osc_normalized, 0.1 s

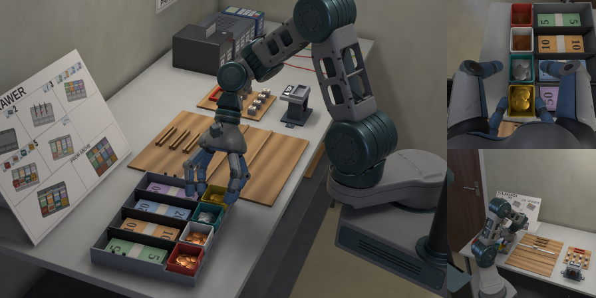R 418 274 67, -20 51 -83, 86 -31 -40, 94, tips 0 -60 158, 61 0 158, 0 52 157, -52 0 157. Camera -261 1213 909, 49 -69 -53, -80 -60 4

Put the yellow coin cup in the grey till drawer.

[0.002, 0.001, 0.002, 0.000, 0.000, 0.000, -0.20, 0.000, 0.000, 0.000, 0.000, 0.000, 0.000, 0.000, 0.015, 0.005, -0.008, 0.000, 0.000]
